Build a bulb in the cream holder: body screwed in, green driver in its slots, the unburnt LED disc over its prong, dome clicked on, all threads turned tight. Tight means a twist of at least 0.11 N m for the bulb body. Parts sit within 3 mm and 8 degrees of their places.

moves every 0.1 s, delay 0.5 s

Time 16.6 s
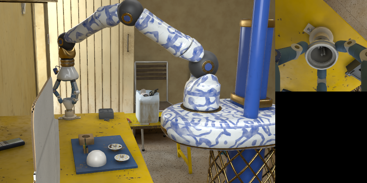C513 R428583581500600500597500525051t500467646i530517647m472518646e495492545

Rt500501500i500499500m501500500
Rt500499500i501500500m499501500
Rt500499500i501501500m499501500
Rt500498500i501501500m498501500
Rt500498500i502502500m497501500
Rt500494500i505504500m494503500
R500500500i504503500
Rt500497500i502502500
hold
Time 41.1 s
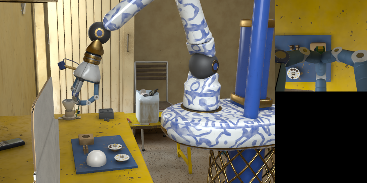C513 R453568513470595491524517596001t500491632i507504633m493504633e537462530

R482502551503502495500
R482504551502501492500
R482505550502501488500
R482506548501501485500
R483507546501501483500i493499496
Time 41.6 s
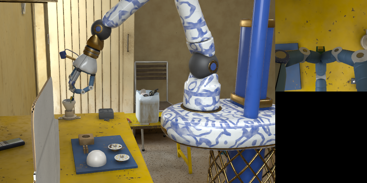C513 R443565539460592495525516595001t500491632i507504633m493504633e535461538

R485507542500501483500
R487507535500501485500
R491509524500501490500
R495511513500500495500
R498507505500500498500
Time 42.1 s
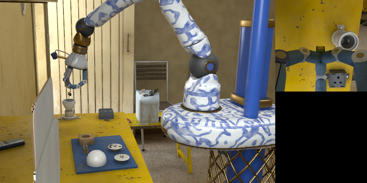C513 R434567565477597499530508595001t500491632i507504633m493504633e517470543

hold
hold
hold
hold
R500502499503500501500
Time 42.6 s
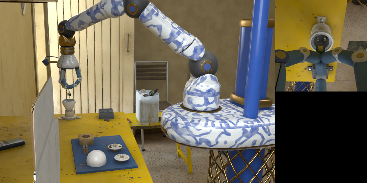C513 R428572581500600499531500595001t500491632i507504633m493504633e500485551

R500504497506500502500
R500506496508500503500
R500507496509500503500
R500507496509500502500
R500507495509500502500
R499509497506500502500
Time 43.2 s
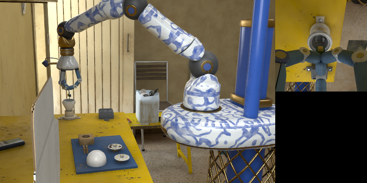C513 R428573582500600501532499595001t500491632i507504633m493504633e499486550

R500509499504500501500
R500507500
R500505499
R501503498
R501501497499500500500
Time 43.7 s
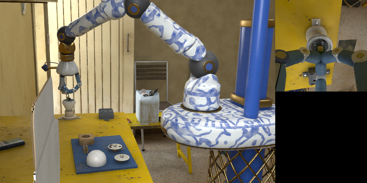C513 R428576580495599516532486594001t500491632i507504633m493504633e501485542

R500501499496500500500
R500502502493500499500
R500502505491500498500
R499502505491500499500
hold
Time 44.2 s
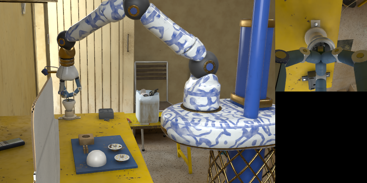C513 R428580579495598520532483593001t500491632i507504633m493504633e500486539

R500500501498500500500
hold
hold
R500502501499500499500
R500505501497500498500
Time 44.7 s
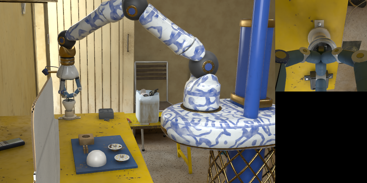C513 R428581580496600508532493594001t500491632i507504633m493504633e499486546

R499506501497500498500
R500506502497500499500
R500506501497500499500
R500505501497500499500
R500503501498500499500t500502499m507498495
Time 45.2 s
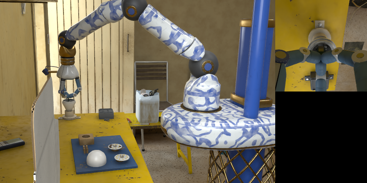C513 R428581580497600506532495595001t500491632i507504633m493504633e498487547

hold
hold
hold
R500499500t500501499i497499498m504499498
Rt500500499i499500500m501500500
